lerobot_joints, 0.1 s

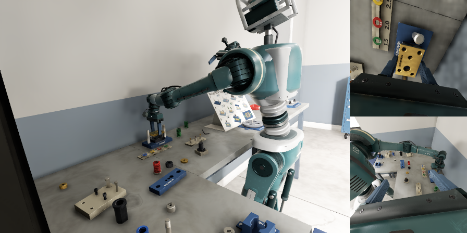R joints 56 36 -12 117 -65 91 -24, 359 -105 466, -5 90 -44, 99 11 11, 110. L joints 70 23 -74 48 -109 84 114, 607 230 78, 0 0 -100, 100 1 0, 56. Torso joints 497. Base. Camera -344 925 461, 72 -65 -24, -69 -72 -8
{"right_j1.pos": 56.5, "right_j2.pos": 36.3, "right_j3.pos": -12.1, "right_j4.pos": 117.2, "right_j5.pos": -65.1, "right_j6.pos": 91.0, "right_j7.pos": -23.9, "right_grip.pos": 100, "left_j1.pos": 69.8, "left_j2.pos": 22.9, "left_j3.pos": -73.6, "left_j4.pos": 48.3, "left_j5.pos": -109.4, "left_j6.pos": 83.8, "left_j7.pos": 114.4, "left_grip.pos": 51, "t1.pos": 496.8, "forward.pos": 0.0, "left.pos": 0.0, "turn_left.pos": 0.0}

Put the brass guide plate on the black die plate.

{"right_j1.pos": 56.4, "right_j2.pos": 36.3, "right_j3.pos": -12.0, "right_j4.pos": 117.3, "right_j5.pos": -65.0, "right_j6.pos": 91.0, "right_j7.pos": -23.9, "right_grip.pos": 100, "left_j1.pos": 69.7, "left_j2.pos": 22.1, "left_j3.pos": -73.6, "left_j4.pos": 46.6, "left_j5.pos": -109.5, "left_j6.pos": 83.2, "left_j7.pos": 113.7, "left_grip.pos": 42, "t1.pos": 496.9, "forward.pos": -0.1, "left.pos": -0.1, "turn_left.pos": 0.0}
